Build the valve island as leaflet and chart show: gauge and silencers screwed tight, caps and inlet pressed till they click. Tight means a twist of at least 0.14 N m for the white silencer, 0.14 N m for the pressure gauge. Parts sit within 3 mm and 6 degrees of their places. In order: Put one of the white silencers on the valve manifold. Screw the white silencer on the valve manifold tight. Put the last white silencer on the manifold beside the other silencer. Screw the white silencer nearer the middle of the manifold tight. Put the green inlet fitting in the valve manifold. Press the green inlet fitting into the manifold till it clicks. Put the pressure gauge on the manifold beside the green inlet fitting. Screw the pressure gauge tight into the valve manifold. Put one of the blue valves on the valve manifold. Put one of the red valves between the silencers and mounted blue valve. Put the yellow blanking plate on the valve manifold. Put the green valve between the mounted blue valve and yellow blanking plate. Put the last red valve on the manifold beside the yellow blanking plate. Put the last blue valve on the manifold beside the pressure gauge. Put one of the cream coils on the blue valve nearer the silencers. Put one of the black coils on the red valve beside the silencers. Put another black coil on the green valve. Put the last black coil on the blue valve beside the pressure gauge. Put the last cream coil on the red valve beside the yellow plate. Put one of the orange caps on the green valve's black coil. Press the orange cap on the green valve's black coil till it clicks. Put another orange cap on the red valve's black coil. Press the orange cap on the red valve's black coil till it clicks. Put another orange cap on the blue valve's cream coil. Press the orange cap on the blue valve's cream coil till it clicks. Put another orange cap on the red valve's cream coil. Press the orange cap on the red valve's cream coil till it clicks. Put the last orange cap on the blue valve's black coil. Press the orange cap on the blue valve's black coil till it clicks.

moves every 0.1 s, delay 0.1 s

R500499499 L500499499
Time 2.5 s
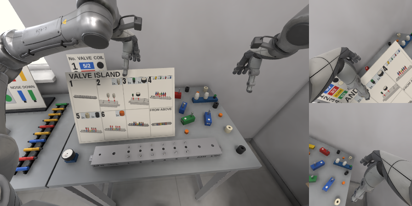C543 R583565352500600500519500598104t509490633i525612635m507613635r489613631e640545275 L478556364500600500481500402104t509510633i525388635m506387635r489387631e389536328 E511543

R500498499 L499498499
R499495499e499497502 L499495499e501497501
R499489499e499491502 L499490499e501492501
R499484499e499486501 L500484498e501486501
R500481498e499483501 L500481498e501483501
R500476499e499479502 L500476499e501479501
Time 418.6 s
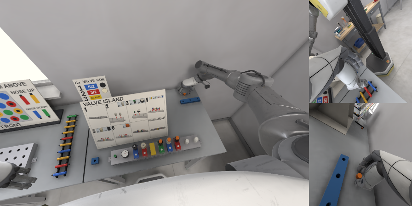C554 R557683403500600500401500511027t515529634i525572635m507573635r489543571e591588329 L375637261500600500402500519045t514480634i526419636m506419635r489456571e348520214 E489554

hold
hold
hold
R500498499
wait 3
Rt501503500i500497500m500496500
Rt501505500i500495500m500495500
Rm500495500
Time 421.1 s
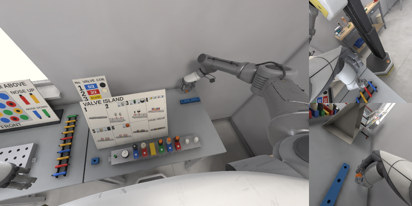C554 R557667396501600501400501491010t516536634i526561635m507563636r489543566e604576327 L375636261500600500402500519045t514480634i526419636m506419635r489456571e348520213 E489554

R499483442499475501500t501513496r500501497
R497487440499474500500t501513496r500501497
R494488440498473500500t501513496e515489491
R490488441498473500500t501513496m499492496r500501498e510490494
R485488442499473501500t501513496r500502499e506491497
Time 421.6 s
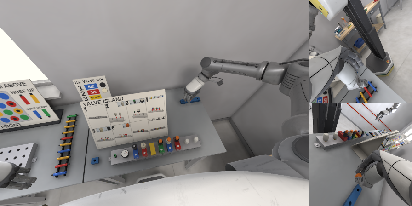C554 R556659371500600502412501453009t516536634i526561635m507563636r489545562e618568320 L375636261500600500402500519045t514480634i526419636m506419635r489456571e348520214 E489554

R482488443499473501500t500513496
R477487446499475500500t500513496
R473487448499477500500t500513496
R468487450499479500500t500513496
R464487453499481500500t500513496
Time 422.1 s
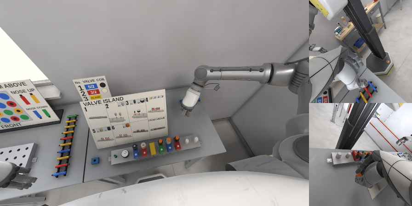C554 R545653340500600501444501417009t516536634i526561635m506563635r489547560e620564319 L375637261500600500402500519045t514480634i526419636m506419635r489456571e348520214 E489554

R460488457499486500500t500513496e477506518
R456488460499491501500t500511497m500494497
R454488464t500510497i499496498
R452488467t500511496i499495498
R450488471t500513496m500493497
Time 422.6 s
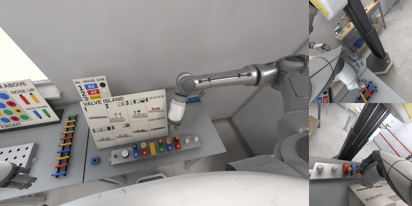C554 R526647321500600501464501407009t516536634i526560635m506563635r489547560e610568327 L375637261500600500402500519045t514480634i526419636m506419635r489456571e348520214 E489554

R448489474t500514496i499494498
R447492476t500514496e453513519
R448496479t500513496
R456506482t500513496
R465516485t500513496
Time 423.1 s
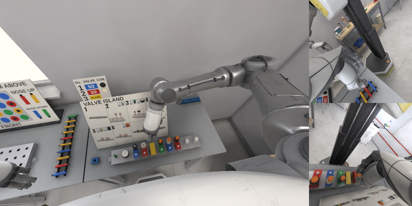C554 R496642307500600500464500407009t516536634i526560635m507563635r489547560e587575337 L375637261500600500402500519045t514480634i526419636m506419635r489456571e348520214 E489554

R478526490t500513496
R489529495500500501500t500513496
R497524498t500513496
R501517498t500513496
Rt499511496i498496498
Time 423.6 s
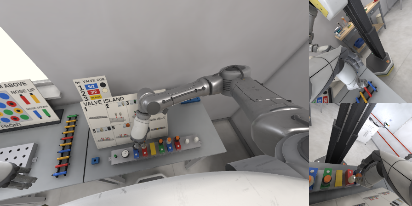C554 R485654303500600500464500407009t516536634i526560635m507563635r489547560e576585336 L376637261500600500402500519045t514480634i526419636m506419635r489456571e348520214 E489554

R501502499t499509498i499497499m500495498
Rt499509498
Rt499509498
Rt499510497
Rt499510497
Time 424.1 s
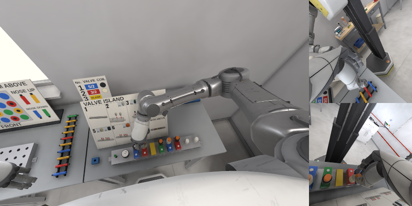C554 R485656303499600500464500407010t516535634i526561635m507563635r489547560e576587336 L375637261500600500402500519045t514480634i526419636m506419635r489456571e348520214 E489554

R502500500t499510497
Rt499509497
Rt499509497
R502499499t499509497
Rt499510497
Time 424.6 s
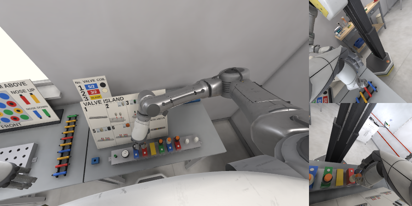C554 R485656303499600500464500407010t516536634i526561635m507563635r489547560e576587336 L375637261500600500402500519045t514480634i526419636m506419635r489456571e348520214 E489554

Rt499510497
R501501498501500501500t499510497
R501503495503500504500t499509497m499494497
R502504494503500505500t499509497
R502505496502500503500t499509498
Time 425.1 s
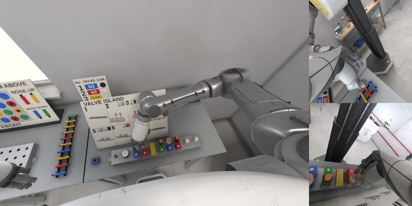C554 R485657302497600502464501407010t516536634i526561635m507563635r489547560e577587335 L375637261500600500402500519045t514480634i526419636m506419635r489456571e348520214 E489554

R501505498t499510498
R501505499t499510498
R501504499t499510497m500495498
R501503499t499510497
R501503499t499510497
